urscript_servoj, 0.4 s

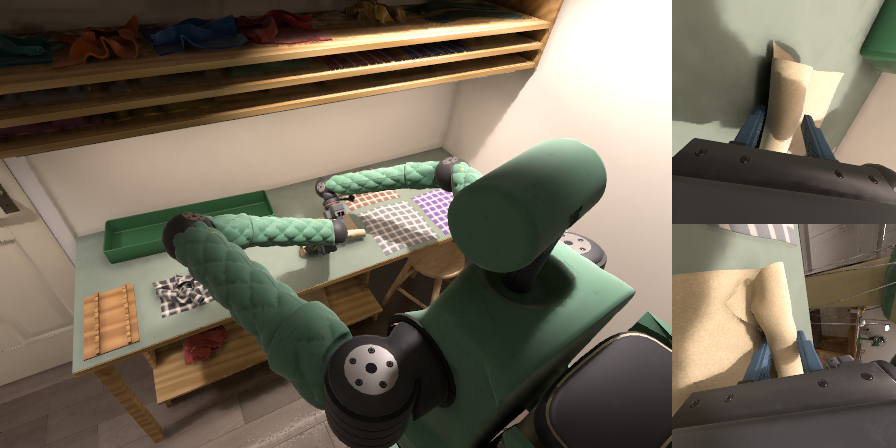R joints 76 28 -104 66 124 -107 -47, 763 -176 35, -81 8 -57, -57 5 82, 34. L joints 86 18 -117 102 37 -65 12, 780 -73 31, 60 -5 -80, 79 -7 60, 51. Torso joints 701. Base. Camera -77 426 1045, 61 -41 -68, -52 -85 4
servoj([1.3283, 0.4806, -1.8072, 1.1494, 2.1648, -1.8648, -0.8116]) # right
rq_move(177) # right
servoj([1.4997, 0.3151, -2.0477, 1.7866, 0.6470, -1.1339, 0.2042]) # left
rq_move(138) # left
set_torso([0.701])
set_base([0.000, 0.000, 0.0000])

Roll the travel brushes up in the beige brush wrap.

servoj([1.3280, 0.4801, -1.8070, 1.1485, 2.1650, -1.8652, -0.8120]) # right
rq_move(182) # right
servoj([1.4976, 0.3120, -2.0466, 1.7766, 0.6574, -1.1267, 0.1953]) # left
rq_move(151) # left
set_base([0.000, 0.000, 0.0002])
